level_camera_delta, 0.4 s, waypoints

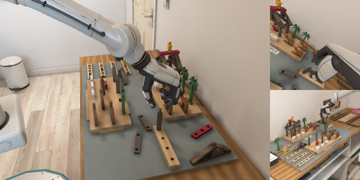R 90 461 627, 0 100 0, 98 0 22, 35, tips 21 38 176, 34 95 178, 9 95 178, -14 57 94, -30 55 85. Base. Camera 630, -1 54 84, 100 1 0

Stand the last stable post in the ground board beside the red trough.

R500548500501500501495t500503500i500496500m500495499r500500500l500500500
